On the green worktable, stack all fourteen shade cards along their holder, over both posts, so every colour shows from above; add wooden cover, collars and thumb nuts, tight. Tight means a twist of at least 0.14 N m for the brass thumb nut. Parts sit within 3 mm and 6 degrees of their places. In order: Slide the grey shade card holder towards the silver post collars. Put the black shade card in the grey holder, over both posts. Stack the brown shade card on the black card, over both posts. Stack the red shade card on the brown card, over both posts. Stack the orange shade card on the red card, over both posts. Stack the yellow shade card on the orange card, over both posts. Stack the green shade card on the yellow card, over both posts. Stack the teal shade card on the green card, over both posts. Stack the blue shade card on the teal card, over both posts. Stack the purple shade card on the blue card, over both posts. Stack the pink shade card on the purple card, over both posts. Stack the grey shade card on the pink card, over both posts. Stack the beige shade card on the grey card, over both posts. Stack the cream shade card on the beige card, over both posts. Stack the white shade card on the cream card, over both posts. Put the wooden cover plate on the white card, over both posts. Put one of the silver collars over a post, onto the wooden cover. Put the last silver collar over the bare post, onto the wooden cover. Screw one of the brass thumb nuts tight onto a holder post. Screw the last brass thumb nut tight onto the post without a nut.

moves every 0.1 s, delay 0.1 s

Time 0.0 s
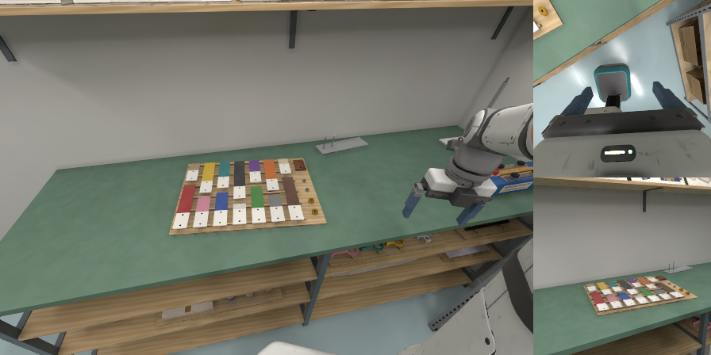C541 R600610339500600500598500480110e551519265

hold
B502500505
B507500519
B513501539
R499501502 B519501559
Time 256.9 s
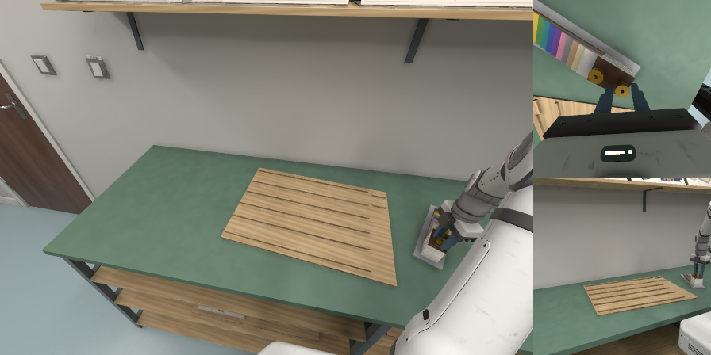C541 R634655352500600500506500400033e584538298

R500500500500444500500
R500500500500443500500
R500500500500443500500
R500500500500444500500
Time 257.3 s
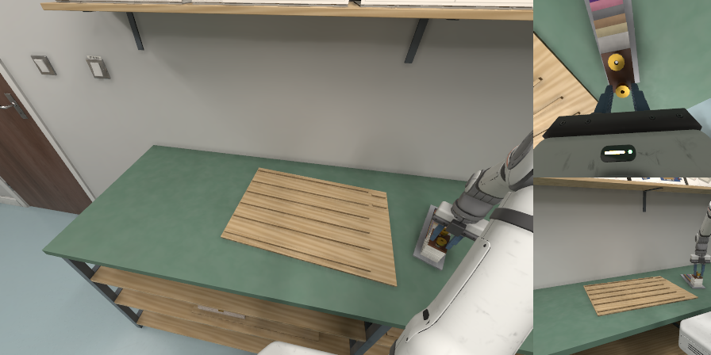C541 R634655352500600500578500438033e584538298

R500500499500444499500
R500500499500443499500
R500500500500443500500
R500500500500444500500
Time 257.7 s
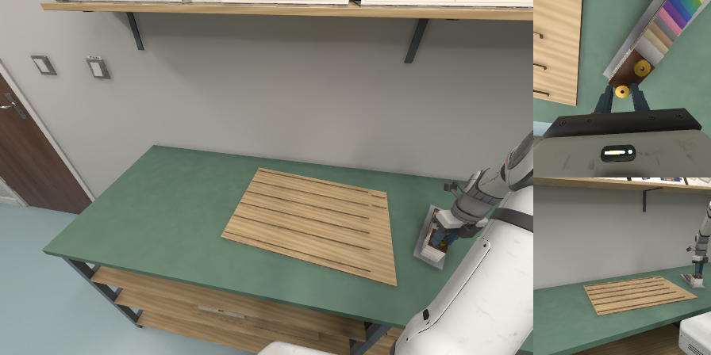C541 R634655352500600500599500516033e584538298

R500500500500444500500
R500500500500443500500
R500500500500443500500
R500500500501444500500
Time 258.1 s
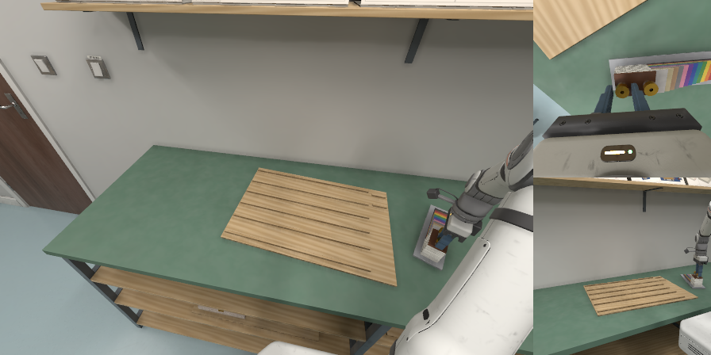C541 R634656352500600500554500584033e584538298

R500499500501446500500
R500499500500454499500
R500500500500465499500
R500500500500481500500
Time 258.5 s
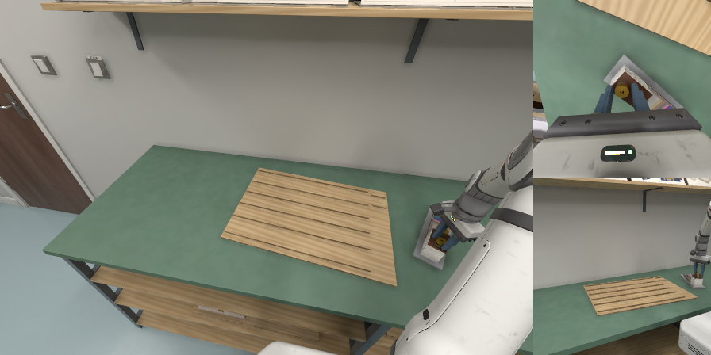C541 R634655352500600500484500599033e584538298

R500500499500494500500
hold
hold
R500500500500500500479
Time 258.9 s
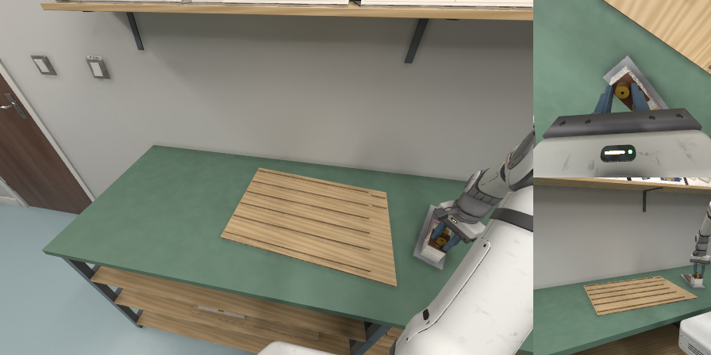C541 R634656352500600500473500596033e584538298

hold
hold
hold
R500499500
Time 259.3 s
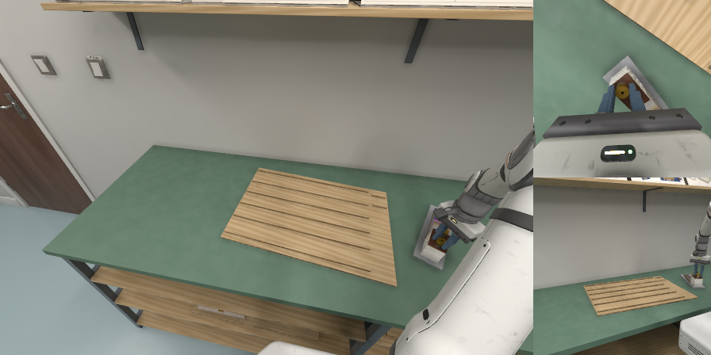C541 R634656352500600500473500596024e584538298

hold
R500499500500502500500
R500499500500512500500
R500499500500524500500
R500499500500537500500
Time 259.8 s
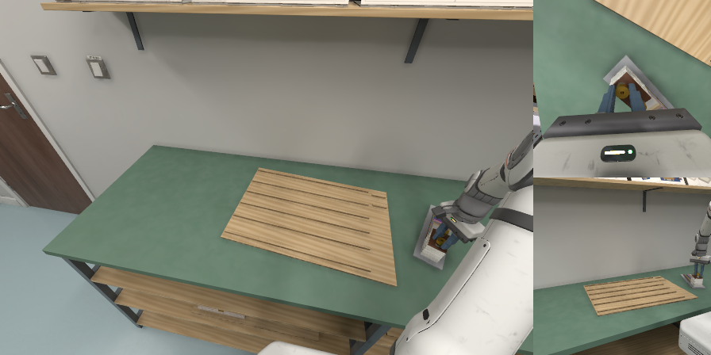C541 R634656352500600500485500599024e584538298

R500499500500547500500
R500499500500552500500
R500499500500553500500
R500499500500552501500
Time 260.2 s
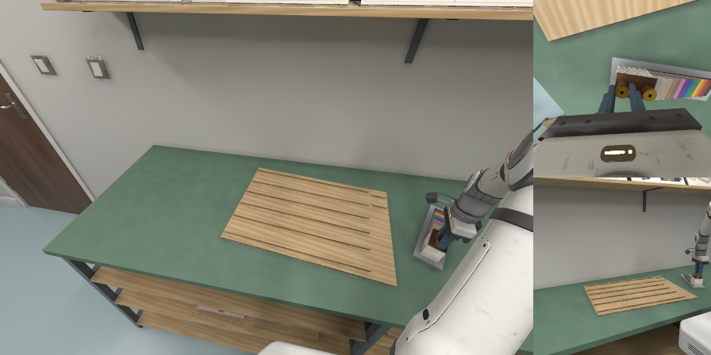C541 R634656352500600500552500586024e584538298

R500499500500552501500
R500499500500553500500
R500499499500553500500
R500499499500552500500
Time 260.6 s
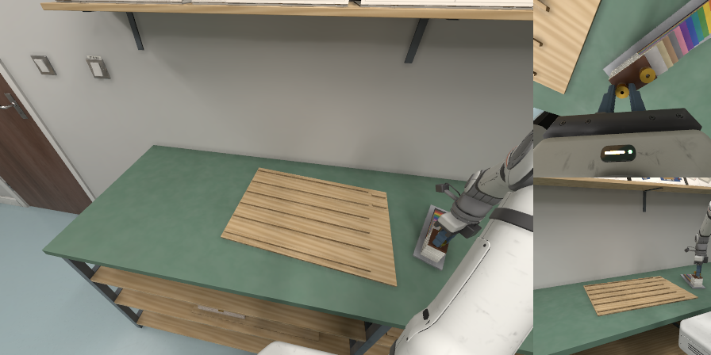C541 R634656352500600500597500525024e584538298

R500499499500552500500
R500499499500552501500
R499499499500553501500
R499499499500553500500
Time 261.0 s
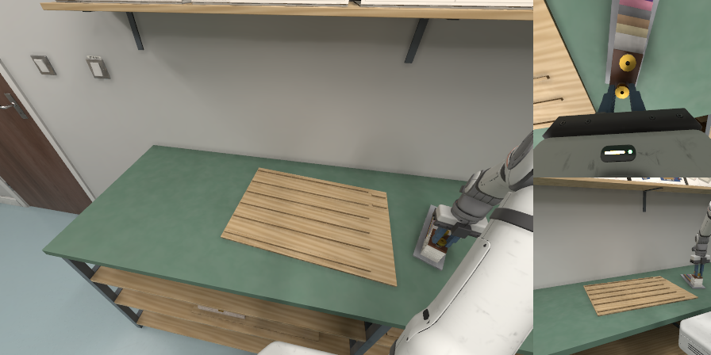C541 R634656352500600500587500450024e584538298

R499499499500552500500
R499499500500552501500
R499499500500553501500
R499499500500553501500
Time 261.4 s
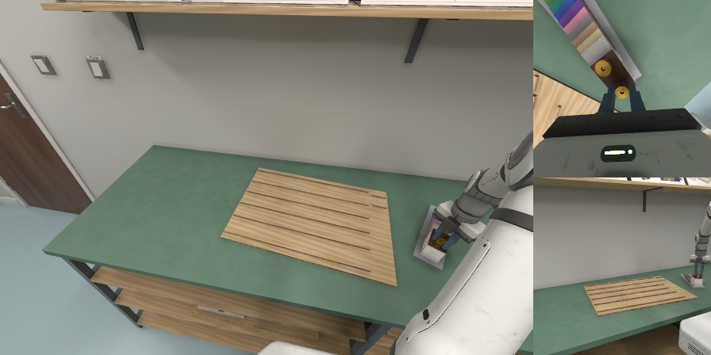C541 R634656352500600500526500404024e584538298

R499499500500552500500
R499499500500552500500
R499499500501553500500
R499499500501553501500
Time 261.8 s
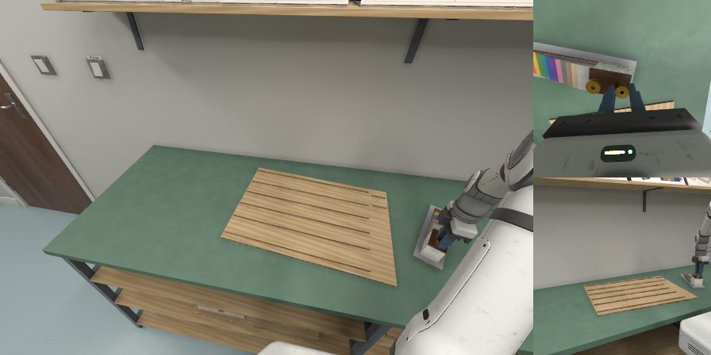C541 R634656352500600500451500413024e584538298

R499499500500552501500
R499499500500552500500
R499499500500552500500
R499499500500553501500
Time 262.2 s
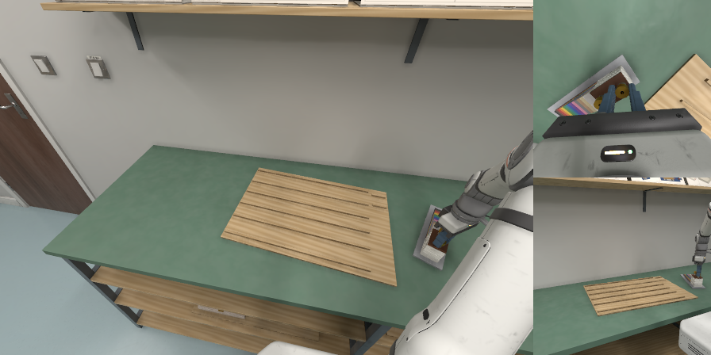C541 R634656352500600500404500472024e584538298

R499499501500551501500
R500499501500543500500
R500499501500532500515
R500499500500518500509
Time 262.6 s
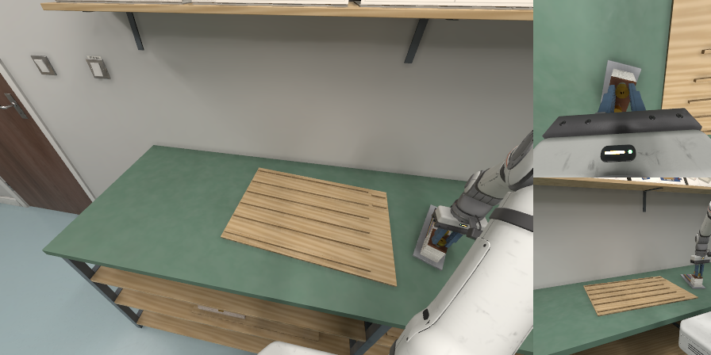C541 R634656352500600500408500539024e584538298

R500499500
hold
hold
hold
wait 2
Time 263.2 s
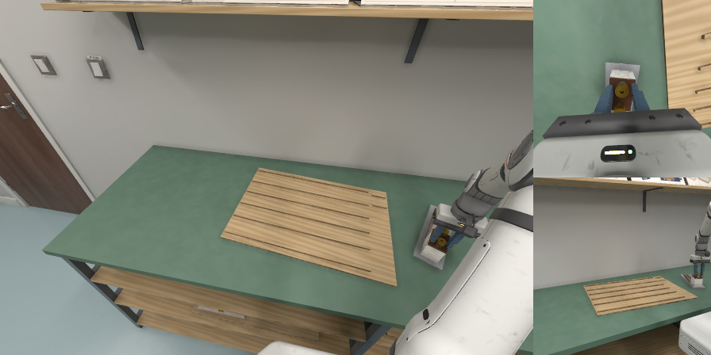C541 R634656352500600500412500548033e584538298

R500500500500487500500
R500500500500473500500
R500500500500459500500
R500500500500449500500
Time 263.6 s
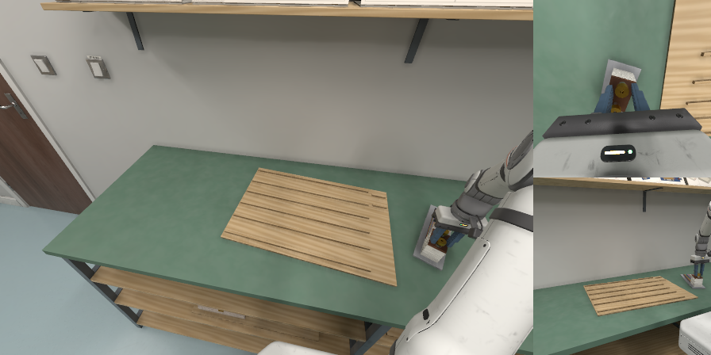C541 R634656352500600500403500523033e584538298

R500500500500444500500
R500499500500444500500
R500499499500444500500
R500500499501443500500
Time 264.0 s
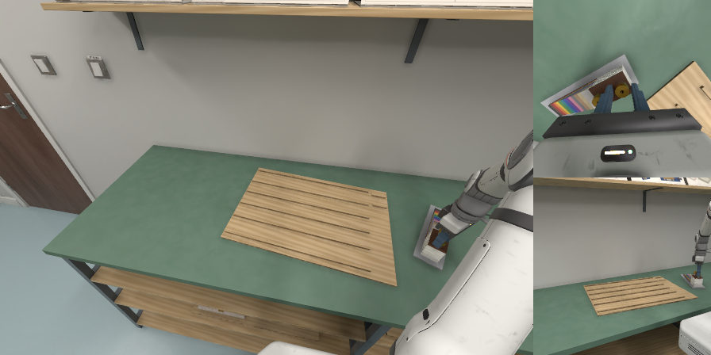C541 R634656352500600500416500445033e584538298

R500500500500443500500
R500500500500444500500
R499500500500444500500
R500500500500444500500
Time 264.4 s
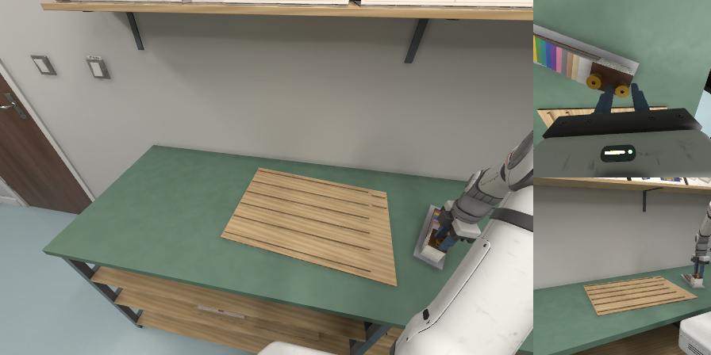C541 R634656352500600500485500401033e584538298

R500500500500443500500
R500500500500443500500
R500500500500443499500
R500500500500444499500
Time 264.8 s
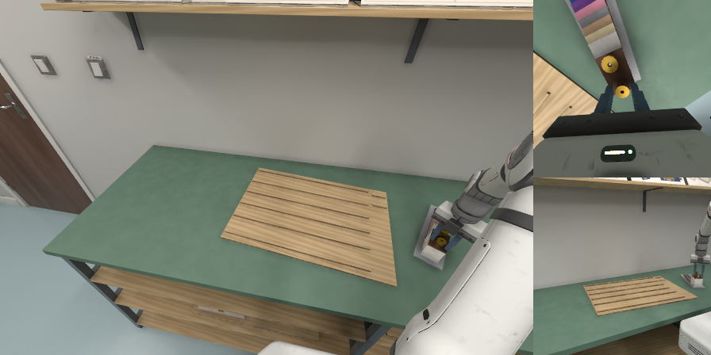C541 R634656352500600500564500423033e584538298

R500500500500444500500
R500500500500444500500
R500500499500443500500
R500500499500443500500
